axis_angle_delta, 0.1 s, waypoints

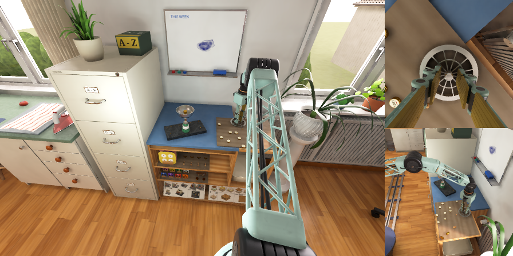R 778 -749 45, 0 0 -100, 3 -100 0, 34. Base. Camera 53 164 817, 66 -42 -62, -54 -84 0

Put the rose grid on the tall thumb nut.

position: 0.0 0.0 0.0; rotation: -0.67 -0.74 -0.02 0.1; gripper: 0.8
base: 0.0 -0.1 0.1
